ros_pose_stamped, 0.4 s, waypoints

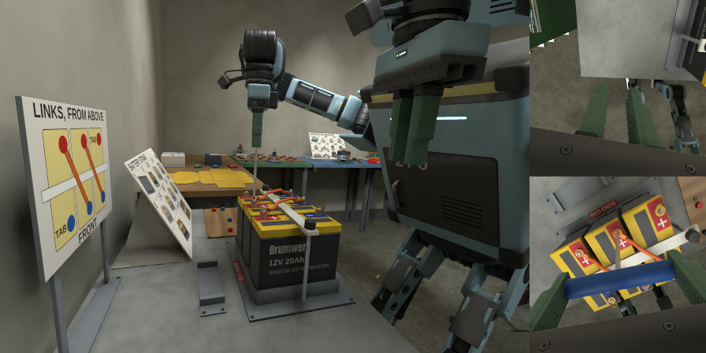R 503 -183 324, 0 0 -100, -41 -91 0, 99. L 471 176 333, -1 0 -100, -34 -94 1, 20. Base. Camera 751 364 352, -44 -88 -19, -90 44 5
right_pose: {position: {x: 0.5031, y: -0.1833, z: 0.3241}, orientation: {x: 0.978, y: -0.208, z: 0.001, w: 0.002}}
right_gripper: {position: 0.0991}
left_pose: {position: {x: 0.4707, y: 0.1762, z: 0.3334}, orientation: {x: 0.985, y: -0.174, z: -0.003, w: 0.002}}
left_gripper: {position: 0.0198}
base: {forward: 0.0000, left: 0.0000, turn_left: 0.000}

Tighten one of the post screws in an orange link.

right_pose: {position: {x: 0.5037, y: -0.1830, z: 0.3244}, orientation: {x: 0.967, y: 0.257, z: 0.000, w: 0.002}}
right_gripper: {position: 0.0891}
left_pose: {position: {x: 0.4706, y: 0.1763, z: 0.3331}, orientation: {x: 0.985, y: -0.174, z: -0.003, w: 0.002}}
base: {forward: 0.0001, left: 0.0000, turn_left: 0.000}
